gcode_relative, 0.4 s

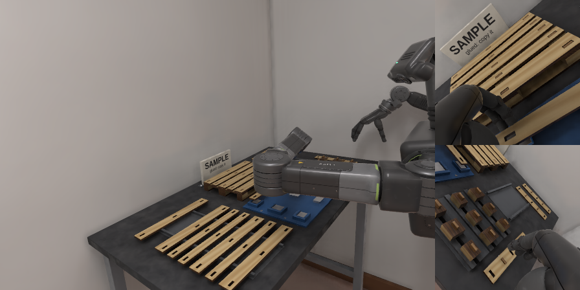R 338 -450 128, 0 0 -100, 95 30 0, 96, tips 15 -12 123, 21 106 124, 4 106 125, -13 107 122, -28 104 102. L 557 1 39, 3 -1 -100, -100 0 -3, 21, tips 14 -29 124, 24 -64 125, 6 -65 126, -10 -43 56, -22 -41 51. Base. Camera 14 907 502, 65 -71 -27, -75 -66 -8

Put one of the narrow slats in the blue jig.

T2 G91 G1 X-0.3 Y-0.2 Z-1.1 A0.3 B-0.4 C1.5 S6.0
